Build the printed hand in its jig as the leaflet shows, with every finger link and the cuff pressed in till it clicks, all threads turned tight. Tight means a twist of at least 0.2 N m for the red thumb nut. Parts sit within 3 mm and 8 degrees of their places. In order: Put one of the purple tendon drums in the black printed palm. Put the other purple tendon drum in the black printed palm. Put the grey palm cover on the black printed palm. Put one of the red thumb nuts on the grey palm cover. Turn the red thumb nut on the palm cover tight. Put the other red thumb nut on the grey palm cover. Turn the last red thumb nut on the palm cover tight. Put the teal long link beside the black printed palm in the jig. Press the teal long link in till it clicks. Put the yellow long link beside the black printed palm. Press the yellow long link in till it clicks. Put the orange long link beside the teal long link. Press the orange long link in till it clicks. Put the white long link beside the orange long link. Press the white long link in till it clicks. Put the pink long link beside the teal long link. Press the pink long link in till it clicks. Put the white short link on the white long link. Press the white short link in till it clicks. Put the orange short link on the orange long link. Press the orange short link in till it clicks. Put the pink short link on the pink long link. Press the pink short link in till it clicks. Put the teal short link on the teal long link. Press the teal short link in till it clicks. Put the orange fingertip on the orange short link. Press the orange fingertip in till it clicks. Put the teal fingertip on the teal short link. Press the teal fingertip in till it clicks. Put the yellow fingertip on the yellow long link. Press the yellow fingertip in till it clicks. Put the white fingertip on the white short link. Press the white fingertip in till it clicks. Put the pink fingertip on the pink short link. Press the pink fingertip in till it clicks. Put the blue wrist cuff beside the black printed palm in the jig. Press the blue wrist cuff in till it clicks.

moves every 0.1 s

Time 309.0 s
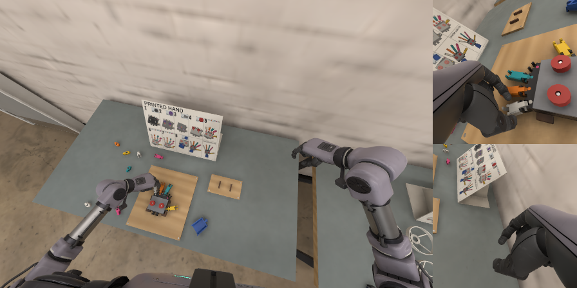C566 R584635294500600500438500579013t515527624i522566625m505544574r489540566l473538559e621619204 L418700275499600498410498456015t515474624i522433626m505456573r489460565l473462559e379620195

L496491486492504518500i500501500m500500501r500500501
L496494487493503517500i500501500m500500501
L496498491495502513500
L497502495498501507500
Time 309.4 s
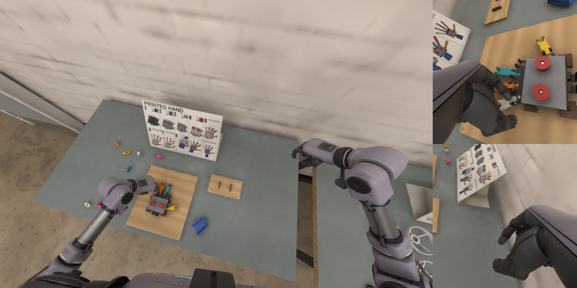C566 R584635293500600500438500579013t515527624i522566625m505544574r489540566l473538559e621619204 L416697270479597490411476461013t515473624i522434626m505457574r489460566l473463560e385625192

L499505499
L501508500
L502511501
L501513500
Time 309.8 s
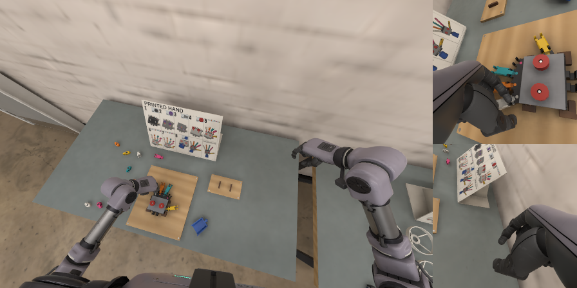C566 R584635294500600500438500579013t515527624i522566625m505544574r489540566l473538559e621619204 L416699270476596489412473462010t515473624i522440624m505457574r489460566l473463560e389629191

L500514499i501493502
L498514498i501489504
L496513498i501484505
Li502480507
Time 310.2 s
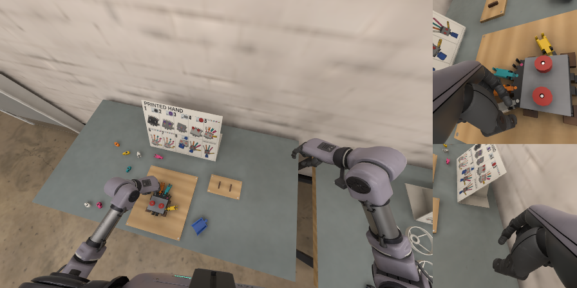C566 R584635294500600500438500579013t515527624i522566625m505544574r489540566l473538559e621620204 L418701270476597489411474462006t515473624i521447620m505457574r489460566l473463560e392631191

Li502476507
Li502473508
L494511497i503470508
L493505496i503468507
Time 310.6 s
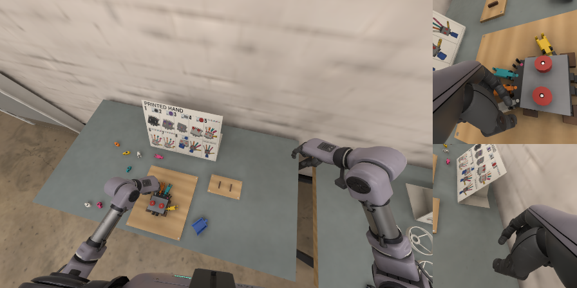C566 R584635294500600500438500579013t515527624i522566625m505544574r489540566l473538559e621620204 L418700270476596489411474462007t515473624i521446621m505457574r489460566l473463560e392631191

L490494496i503466507
L491487499500499501500i503467505
L496487506500496499500i502474502
L500490516501491498500t500502500i501494499
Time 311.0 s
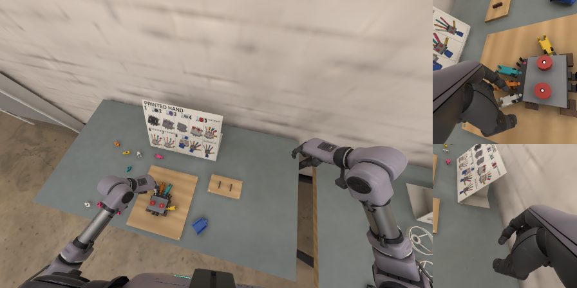C566 R584634293500600500438500579013t515527624i522566625m505544574r489540566l473538559e621619204 L415695271476596488413474459024t515473624i524412628m505457574r489460566l473463560e384625193

L498489528502484497500t500503500i499513499
L496491538504478495500i498518498
L496496546505473494500i499515498
L496500548505471495500
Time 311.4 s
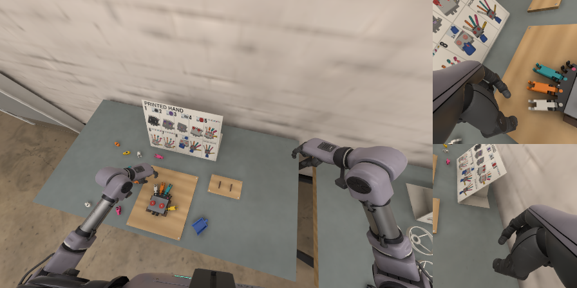C566 R584635293500600500438500579013t515527624i522566625m505544574r489540566l473538559e621619204 L414693288488598487430482431018t515476624i523429626m505457574r489460566l473463560e384627199

L497501550506470495500
L497501551508470496500i500501500
L497502549508471497500
L497502546507472498500
